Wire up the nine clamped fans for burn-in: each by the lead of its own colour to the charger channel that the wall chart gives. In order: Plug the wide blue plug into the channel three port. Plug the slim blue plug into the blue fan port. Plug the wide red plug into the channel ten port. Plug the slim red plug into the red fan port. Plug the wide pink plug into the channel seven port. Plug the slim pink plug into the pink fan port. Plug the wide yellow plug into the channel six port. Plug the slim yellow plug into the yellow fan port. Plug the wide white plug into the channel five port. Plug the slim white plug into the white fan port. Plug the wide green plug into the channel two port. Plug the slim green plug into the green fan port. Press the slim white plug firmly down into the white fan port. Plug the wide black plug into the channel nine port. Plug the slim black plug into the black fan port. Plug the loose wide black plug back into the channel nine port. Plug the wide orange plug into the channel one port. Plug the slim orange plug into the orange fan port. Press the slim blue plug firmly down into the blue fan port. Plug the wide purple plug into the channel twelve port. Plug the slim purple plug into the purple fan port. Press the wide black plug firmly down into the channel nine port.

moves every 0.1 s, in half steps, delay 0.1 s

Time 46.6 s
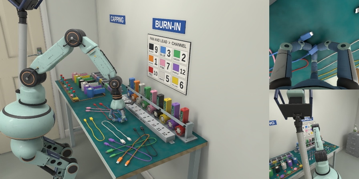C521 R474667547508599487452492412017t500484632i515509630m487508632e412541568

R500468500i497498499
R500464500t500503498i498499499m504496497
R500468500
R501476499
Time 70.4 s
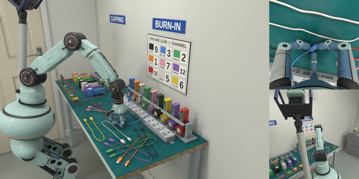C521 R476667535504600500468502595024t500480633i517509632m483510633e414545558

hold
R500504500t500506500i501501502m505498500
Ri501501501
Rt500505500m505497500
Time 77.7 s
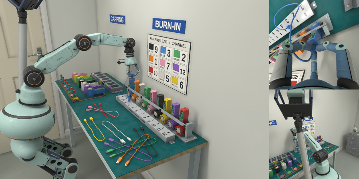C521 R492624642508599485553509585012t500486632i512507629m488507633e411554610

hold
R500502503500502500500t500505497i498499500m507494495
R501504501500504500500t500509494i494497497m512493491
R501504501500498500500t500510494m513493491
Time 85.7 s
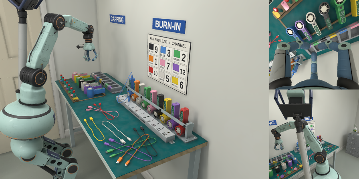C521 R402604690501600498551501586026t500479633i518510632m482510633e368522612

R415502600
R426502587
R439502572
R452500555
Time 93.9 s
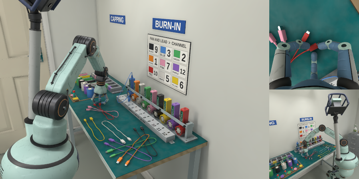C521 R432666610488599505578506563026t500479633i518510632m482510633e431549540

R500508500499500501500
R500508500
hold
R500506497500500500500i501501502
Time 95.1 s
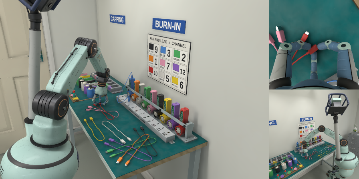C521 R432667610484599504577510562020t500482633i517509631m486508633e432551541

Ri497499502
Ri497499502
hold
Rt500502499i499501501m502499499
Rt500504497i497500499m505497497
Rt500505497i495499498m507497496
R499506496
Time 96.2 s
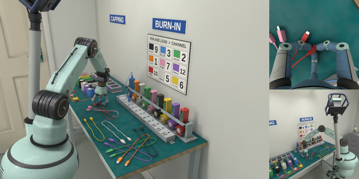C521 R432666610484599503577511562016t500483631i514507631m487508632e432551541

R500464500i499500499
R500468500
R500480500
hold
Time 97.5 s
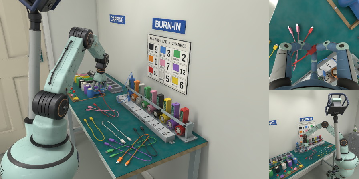C521 R433638607486599506576507565016t500483632i514507630m487508632e429534528

R513378455512490492500i495497497m506495496
R516384453513488491500t500504497
R516384450512488489500
R515386451510490488500m506495496
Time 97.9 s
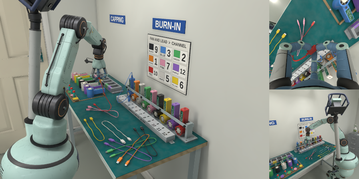C521 R436611598493599515571495571015t500483632i513507630m487508632e426519508

R516382453512488486500t500504498
R513380455513488488500
R513378458512488486500
R511380462512490486500
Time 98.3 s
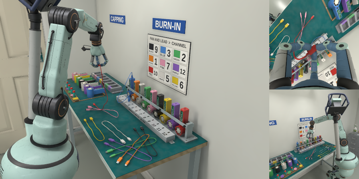C521 R439589589500597523564483575015t500483632i513507630m487508632e422511488

R510378466512490486500
R510374469510490488500
R510376472509492489500
R508378476507492490500
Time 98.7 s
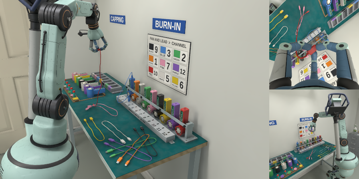C521 R442558580508594534555468577015t500483632i513507630m487507632e419508474

R508380479506494492500
R508392482503496494500
R508412485
R505442490
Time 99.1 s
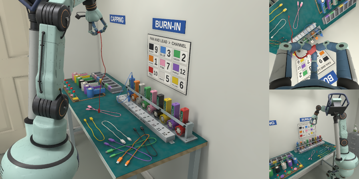C521 R444533575512591539549461578015t500483632i513507630m487507632e419508472

R500476497i495497496
Rt500503499i496497497m504496497
Rt500502500i497498498m503496498
hold
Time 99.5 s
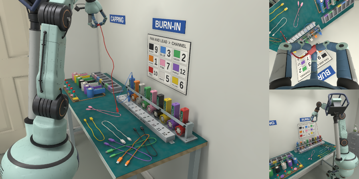C521 R444525573512592538549461578015t500483632i513507630m487507632e420508474

Rt500503499
Rt500503498
hold
hold
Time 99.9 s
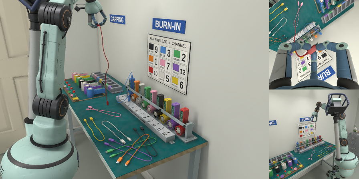C521 R444525573512592538549461578016t500482633i513506630m487507632e420508474

hold
R500500500501500499500
hold
hold
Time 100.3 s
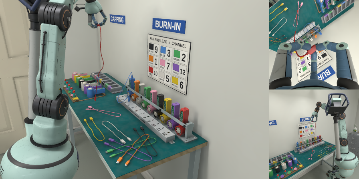C521 R444525573512591539549461578016t500482632i513506630m487507632e419508474

hold
hold
hold
hold
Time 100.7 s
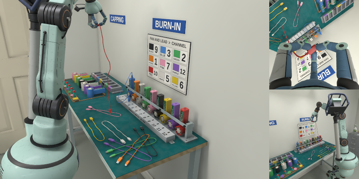C521 R444525573512591539548460578016t500482632i513506630m487507632e419508474

hold
hold
hold
hold
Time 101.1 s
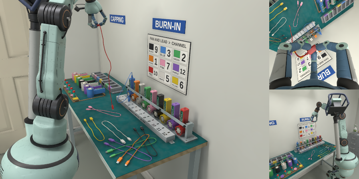C521 R444525573512591539548460578016t500482632i513506630m487507632e419508474

hold
hold
hold
hold
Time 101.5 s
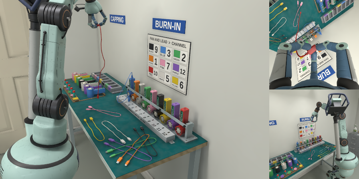C521 R444525573512591539548460578016t500482632i513506630m487507632e419508474

hold
hold
hold
hold
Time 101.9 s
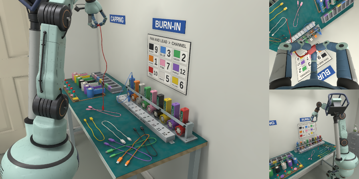C521 R444525573512591539548460578016t500482632i513506630m487507632e419508474

hold
hold
hold
hold
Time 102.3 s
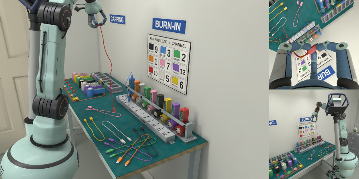C521 R444525573512591539548460578016t500482632i513506630m487507632e419508474

hold
hold
hold
hold
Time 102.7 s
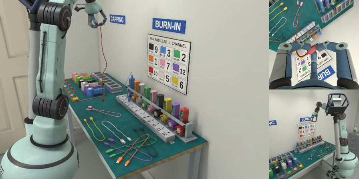C521 R444525573512591539548460578016t500482632i513506630m487507632e419508474

Ri498498498m504497497
hold
hold
hold
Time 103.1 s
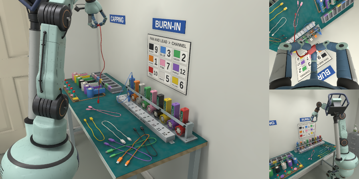C521 R444525573512591539548460578016t500482632i513506630m487507632e419508474

hold
hold
hold
hold
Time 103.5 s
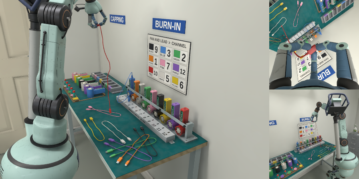C521 R444525573512591539548460578016t500482632i513506630m487507632e419508474

hold
hold
hold
hold
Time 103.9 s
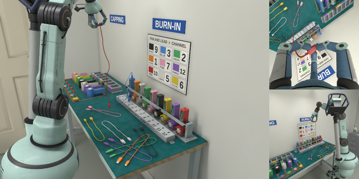C521 R444525573512591539548460578016t500482632i513506630m487507632e419508474

hold
hold
hold
hold
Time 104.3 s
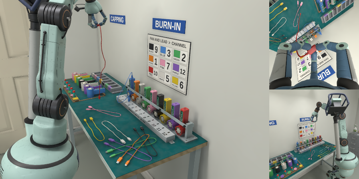C521 R444525573512591539548460578016t500482632i514506630m487507632e419508474

hold
hold
hold
hold
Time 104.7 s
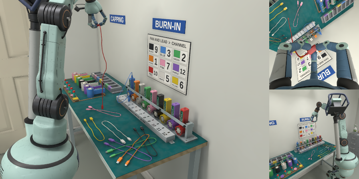C521 R444525573512591539548460578016t500482632i513506630m487507632e419508474

hold
hold
hold
hold
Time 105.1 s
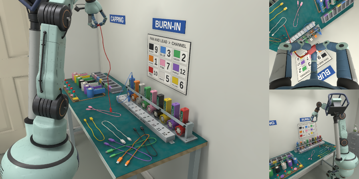C521 R444525573512591539548460578016t500482632i513506630m487507632e419508474

hold
hold
hold
hold
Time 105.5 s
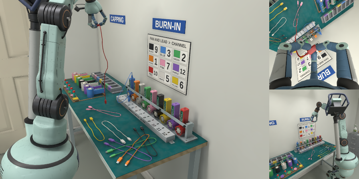C521 R444525573512591539548460578016t500482632i514506630m487507632e419508474

hold
hold
hold
hold
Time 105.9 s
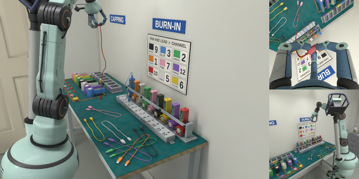C521 R444525573512591539548460578016t500482632i514506630m487507632e419508474

hold
hold
hold
hold
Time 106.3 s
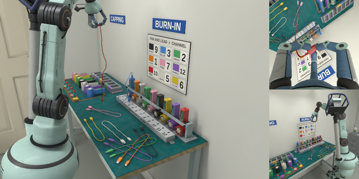C521 R444525573512591539548460578016t500482632i514506630m487507632e419508474

hold
hold
hold
hold
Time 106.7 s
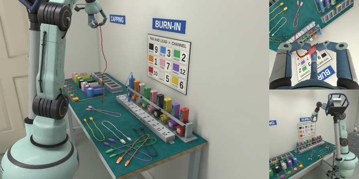C521 R444525573512591539548460578016t500482632i514506630m487507632e419508474

hold
hold
hold
hold
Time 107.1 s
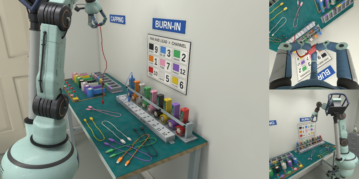C521 R444525573512591539548460578016t500482632i514506630m487507632e419508474

hold
hold
hold
hold
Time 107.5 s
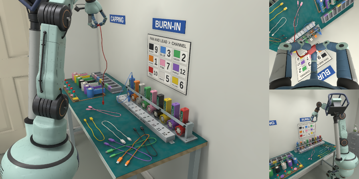C521 R444525573512591539548460578016t500482632i514506630m487507632e419508474

hold
hold
hold
hold
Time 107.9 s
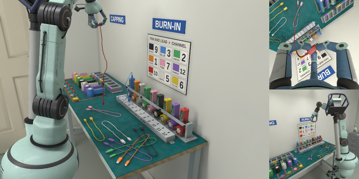C521 R444525573512591539548460578016t500482632i514506630m487507632e419508474

hold
hold
hold
hold
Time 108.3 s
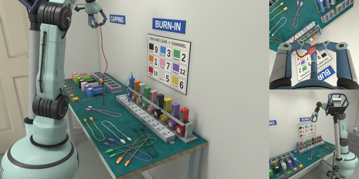C521 R444525573512591539548460578016t500482632i513506630m487507632e419508474

hold
hold
hold
hold
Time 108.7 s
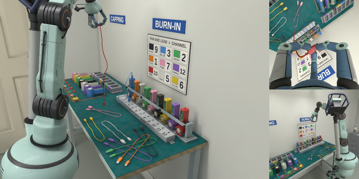C521 R444525573512591539548460578016t500482632i514506630m487507632e419508474

hold
hold
hold
hold
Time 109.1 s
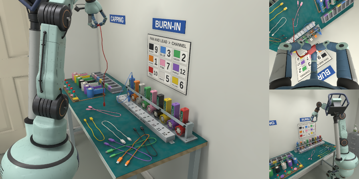C521 R444525573512591539548460578016t500482632i513506630m487507632e419508474

hold
hold
Ri498498498m503496497
hold
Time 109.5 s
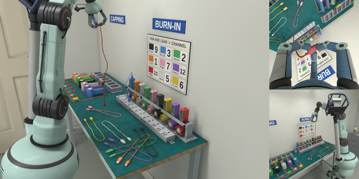C521 R444525573512591539548460578016t500482632i514506630m487507632e419508474

hold
hold
hold
hold
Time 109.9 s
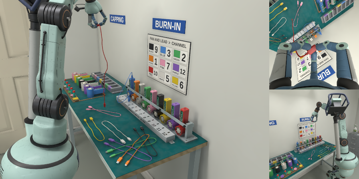C521 R444525573512591539548460578016t500482632i514506630m487507632e419508474

hold
hold
hold
hold
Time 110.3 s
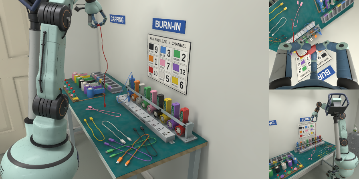C521 R444525573512591539548460578016t500482632i514506630m487507632e419508474

hold
hold
hold
hold
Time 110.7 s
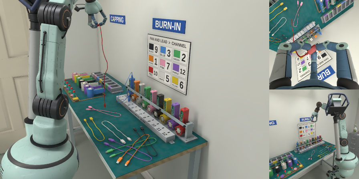C521 R444525573512591539548460578016t500482632i514506630m487507632e419508474

hold
hold
hold
hold
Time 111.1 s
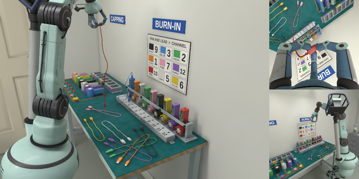C521 R444525573512591539548460578016t500482632i514506630m487507632e419508474

hold
hold
hold
hold
